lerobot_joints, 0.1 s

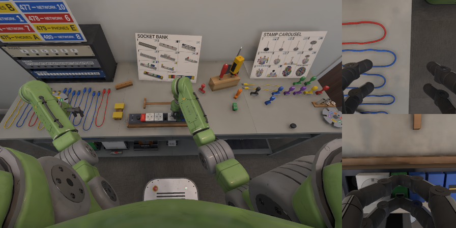R joints -19 -5 53 52 137 123 -114, 499 -52 70, 1 1 -100, 0 -100 -1, 0, tips 18 -4 145, 18 4 146, -18 5 145, -18 -4 145. L joints 40 -2 60 48 50 -134 8, 432 493 126, 0 0 -100, -100 3 0, 74, tips 18 45 146, 18 -45 147, -18 -45 147, -18 45 147. Torso joints 749. Base. Camera 93 1 798, 49 -1 -87, -2 -100 0
{"right_j1.pos": -18.8, "right_j2.pos": -4.9, "right_j3.pos": 52.9, "right_j4.pos": 52.2, "right_j5.pos": 137.3, "right_j6.pos": 123.5, "right_j7.pos": -114.4, "right_grip.pos": 0, "right_thumb_x.pos": 17.8, "right_thumb_y.pos": -4.3, "right_thumb_z.pos": 145.4, "right_index_x.pos": 18.4, "right_index_y.pos": 4.4, "right_index_z.pos": 145.5, "right_middle_x.pos": -18.4, "right_middle_y.pos": 5.0, "right_middle_z.pos": 145.0, "right_ring_x.pos": -18.4, "right_ring_y.pos": -3.8, "right_ring_z.pos": 145.0, "left_j1.pos": 39.6, "left_j2.pos": -1.7, "left_j3.pos": 59.7, "left_j4.pos": 47.9, "left_j5.pos": 49.5, "left_j6.pos": -134.1, "left_j7.pos": 8.1, "left_grip.pos": 59, "left_thumb_x.pos": 18.1, "left_thumb_y.pos": 45.4, "left_thumb_z.pos": 146.3, "left_index_x.pos": 18.4, "left_index_y.pos": -44.8, "left_index_z.pos": 146.5, "left_middle_x.pos": -18.4, "left_middle_y.pos": -44.9, "left_middle_z.pos": 146.5, "left_ring_x.pos": -18.4, "left_ring_y.pos": 44.9, "left_ring_z.pos": 146.6, "t1.pos": 748.6, "forward.pos": 0.0, "left.pos": 0.0, "turn_left.pos": 0.0}

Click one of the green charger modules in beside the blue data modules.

{"right_j1.pos": -18.7, "right_j2.pos": -4.6, "right_j3.pos": 51.2, "right_j4.pos": 51.8, "right_j5.pos": 138.3, "right_j6.pos": 121.8, "right_j7.pos": -113.5, "right_grip.pos": 0, "right_thumb_x.pos": 18.9, "right_thumb_y.pos": 29.7, "right_thumb_z.pos": 119.4, "right_index_x.pos": 18.4, "right_index_y.pos": -42.6, "right_index_z.pos": 102.5, "right_middle_x.pos": -18.4, "right_middle_y.pos": -41.0, "right_middle_z.pos": 104.0, "right_ring_x.pos": -18.4, "right_ring_y.pos": 42.2, "right_ring_z.pos": 104.0, "left_j1.pos": 39.5, "left_j2.pos": -1.3, "left_j3.pos": 59.7, "left_j4.pos": 47.5, "left_j5.pos": 49.6, "left_j6.pos": -134.3, "left_j7.pos": 8.4, "left_grip.pos": 59, "left_thumb_x.pos": 18.0, "left_thumb_y.pos": 44.7, "left_thumb_z.pos": 146.5, "left_index_x.pos": 18.4, "left_index_y.pos": -44.0, "left_index_z.pos": 146.3, "left_middle_x.pos": -18.4, "left_middle_y.pos": -45.3, "left_middle_z.pos": 146.5, "left_ring_x.pos": -18.4, "left_ring_y.pos": 45.3, "left_ring_z.pos": 146.6, "t1.pos": 747.3, "forward.pos": 0.1, "left.pos": 0.1, "turn_left.pos": 0.0}
